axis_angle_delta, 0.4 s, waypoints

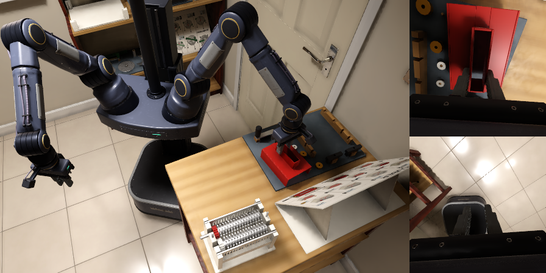R 504 -148 112, 0 0 -100, 5 -100 0, 24. L 206 579 90, 0 0 -100, 66 -75 0, 27. Base. Camera 875 444 969, -60 -15 -79, -21 98 -3

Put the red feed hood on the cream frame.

right position: -0.1 0.0 -0.1
left position: 2.3 -0.9 6.7; rotation: -0.02 0.03 1.00 5.1; gripper: 0.0
base: 0.0 0.0 0.0
